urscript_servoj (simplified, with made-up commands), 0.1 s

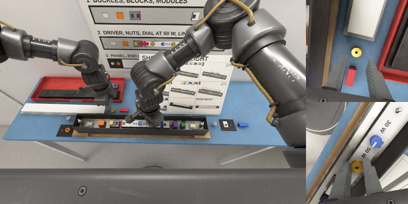R joints 100 -9 -120 111 -57 -2 -108, 369 12 927, 0 0 -100, 70 71 0, 20. L joints 95 28 -118 110 -64 -4 78, 472 216 919, 0 0 -100, 100 -3 0, 32. Torso joints 809. Base. Head 0 57. Camera 120 0 1491, 54 0 -84, 0 -100 0
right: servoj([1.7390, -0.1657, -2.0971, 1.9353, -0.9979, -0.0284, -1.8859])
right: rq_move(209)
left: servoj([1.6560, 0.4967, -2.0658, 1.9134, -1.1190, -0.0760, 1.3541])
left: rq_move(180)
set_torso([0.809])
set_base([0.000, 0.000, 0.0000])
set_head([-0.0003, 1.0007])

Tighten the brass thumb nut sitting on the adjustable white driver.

right: servoj([1.7016, -0.1453, -2.0521, 1.9271, -1.0582, -0.0411, -1.4339])
right: rq_move(230)
